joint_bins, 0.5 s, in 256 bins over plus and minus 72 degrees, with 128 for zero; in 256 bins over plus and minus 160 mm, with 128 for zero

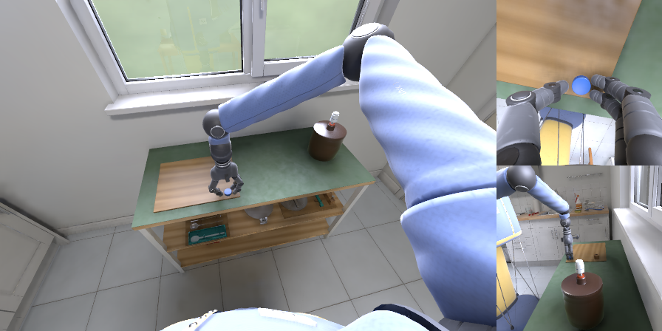R joints 100 11 -117 109 -64 1 -104, 634 69 29, 0 0 -100, 33 -94 0, 38, tips 0 -31 176, 15 30 177, -15 31 177. Torso joints 635. Camera 136 -7 712, 69 -3 -72, -4 -100 0

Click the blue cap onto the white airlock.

128 128 128 128 128 128 128 39 128 133 129 128 122 128 128 122 128 128
